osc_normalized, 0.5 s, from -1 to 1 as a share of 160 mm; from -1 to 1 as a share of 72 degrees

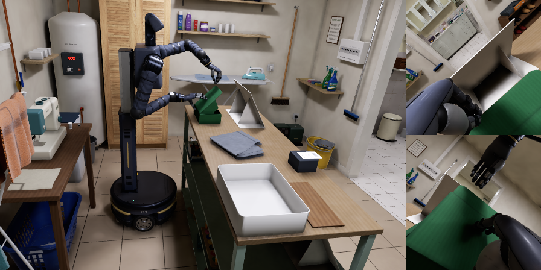R 416 9 112, 75 1 -66, 66 0 75, 96, tips 15 -13 123, 21 104 125, 4 106 125, -13 107 121, -28 104 102. L 535 57 270, 9 -1 -100, -99 12 -9, 0, tips 14 -41 124, 21 -49 125, 4 -50 125, -13 -51 122, -28 -53 110. Base. Camera 56 -2080 769, 17 90 -40, 98 -16 7

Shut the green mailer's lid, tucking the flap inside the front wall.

[0.000, 0.000, 0.000, 0.000, 0.000, 0.000, -1.00, 0.000, 0.000, 0.000, 0.000, 0.000, 0.000, 0.008, -0.002, -0.001, 0.000, 0.000, 0.000, 0.000, 0.000, 0.000, -0.012, -0.280, -0.026, -0.001, -0.026, 0.091, 1.00, -0.001, 0.007, 0.005, 0.002, -0.011, 0.004, 0.000, 0.000, 0.000, 0.000, 0.000, 0.000, 0.000, 0.000, 0.000, 0.000, 0.000, 0.000]
